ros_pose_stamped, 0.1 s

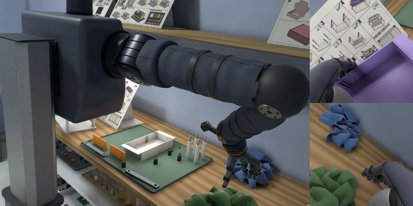R 359 -403 152, 0 0 -100, 98 -19 0, 96, tips 15 -12 123, 21 106 124, 4 106 125, -13 107 122, -28 104 102. L 439 606 168, 0 0 -100, -95 30 0, 96, tips 15 13 122, 21 -111 120, 4 -110 124, -12 -110 120, -28 -105 102. Base. Camera -450 -694 653, 74 60 -31, 65 -76 8
right_pose: {position: {x: 0.3592, y: -0.4028, z: 0.1519}, orientation: {x: 0.773, y: 0.634, z: 0.001, w: 0.000}}
right_gripper: {position: 0.0960}
right_thumb: {thumb_x: 0.0150, thumb_y: -0.0120, thumb_z: 0.1231}
right_index: {index_x: 0.0211, index_y: 0.1056, index_z: 0.1242}
right_middle: {middle_x: 0.0040, middle_y: 0.1062, middle_z: 0.1253}
right_ring: {ring_x: -0.0125, ring_y: 0.1067, ring_z: 0.1216}
right_little: {little_x: -0.0281, little_y: 0.1044, little_z: 0.1022}
left_pose: {position: {x: 0.4390, y: 0.6057, z: 0.1683}, orientation: {x: -0.593, y: 0.805, z: -0.001, w: 0.000}}
left_gripper: {position: 0.0960}
left_thumb: {thumb_x: 0.0152, thumb_y: 0.0127, thumb_z: 0.1222}
left_index: {index_x: 0.0213, index_y: -0.1110, index_z: 0.1204}
left_middle: {middle_x: 0.0040, middle_y: -0.1099, middle_z: 0.1245}
left_ring: {ring_x: -0.0124, ring_y: -0.1099, ring_z: 0.1204}
left_little: {little_x: -0.0281, little_y: -0.1047, little_z: 0.1020}
base: {forward: 0.0000, left: 0.0000, turn_left: 0.000}

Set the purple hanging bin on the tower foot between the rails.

right_pose: {position: {x: 0.3593, y: -0.4031, z: 0.1518}, orientation: {x: 0.773, y: 0.634, z: 0.001, w: 0.000}}
left_pose: {position: {x: 0.4394, y: 0.6053, z: 0.1637}, orientation: {x: -0.591, y: 0.807, z: -0.001, w: 0.000}}
left_gripper: {position: 0.0929}
left_thumb: {thumb_x: 0.0102, thumb_y: -0.0064, thumb_z: 0.1242}
left_index: {index_x: 0.0212, index_y: -0.0925, index_z: 0.1253}
left_middle: {middle_x: 0.0049, middle_y: -0.0937, middle_z: 0.1259}
left_ring: {ring_x: -0.0119, ring_y: -0.0975, ring_z: 0.1233}
left_little: {little_x: -0.0275, little_y: -0.1044, little_z: 0.1022}
base: {forward: 0.0000, left: 0.0001, turn_left: 0.000}
